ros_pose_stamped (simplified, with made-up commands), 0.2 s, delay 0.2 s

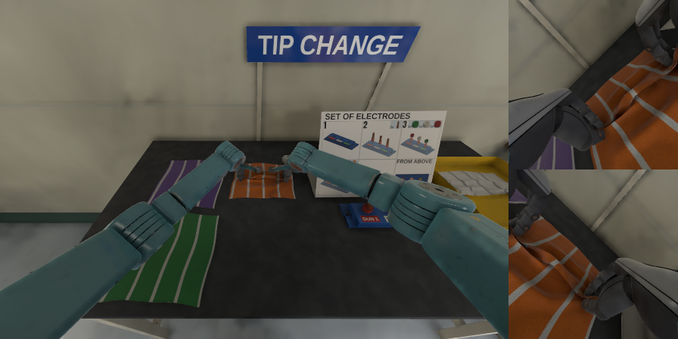R 666 -127 14, 2 0 -100, 100 -3 2, 4, tips 15 35 123, 21 53 124, 4 56 124. L 673 53 15, 3 0 -100, -100 3 -3, 3, tips 16 -34 124, 21 -50 125, 4 -55 124. Base. Head 0 43. Camera 154 0 536, 73 0 -68, 0 -100 0
right_pose: {position: {x: 0.6664, y: -0.1266, z: 0.0143}, orientation: {x: 0.718, y: 0.696, z: 0.007, w: 0.006}}
right_gripper: {position: 0.0045}
right_thumb: {thumb_x: 0.0155, thumb_y: 0.0350, thumb_z: 0.1234}
right_index: {index_x: 0.0209, index_y: 0.0530, index_z: 0.1242}
right_middle: {middle_x: 0.0043, middle_y: 0.0559, middle_z: 0.1244}
left_pose: {position: {x: 0.6733, y: 0.0528, z: 0.0150}, orientation: {x: -0.695, y: 0.719, z: -0.011, w: 0.010}}
left_gripper: {position: 0.0033}
left_thumb: {thumb_x: 0.0157, thumb_y: -0.0343, thumb_z: 0.1236}
left_index: {index_x: 0.0210, index_y: -0.0499, index_z: 0.1251}
left_middle: {middle_x: 0.0043, middle_y: -0.0552, middle_z: 0.1244}
base: {forward: 0.0000, left: 0.0000, turn_left: 0.000}
head: {pan: -0.001, tilt: 0.751}

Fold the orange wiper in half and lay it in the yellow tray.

right_pose: {position: {x: 0.6664, y: -0.1267, z: 0.0105}, orientation: {x: 0.719, y: 0.695, z: 0.006, w: 0.006}}
right_gripper: {position: 0.0004}
right_thumb: {thumb_x: 0.0155, thumb_y: 0.0399, thumb_z: 0.1226}
right_index: {index_x: 0.0209, index_y: 0.0504, index_z: 0.1239}
right_middle: {middle_x: 0.0043, middle_y: 0.0541, middle_z: 0.1246}
left_pose: {position: {x: 0.6721, y: 0.0538, z: 0.0114}, orientation: {x: -0.696, y: 0.718, z: -0.007, w: 0.007}}
left_gripper: {position: 0.0000}
left_thumb: {thumb_x: 0.0156, thumb_y: -0.0402, thumb_z: 0.1232}
left_index: {index_x: 0.0201, index_y: -0.0438, index_z: 0.1235}
left_middle: {middle_x: 0.0043, middle_y: -0.0524, middle_z: 0.1247}
base: {forward: 0.0000, left: -0.0001, turn_left: 0.000}
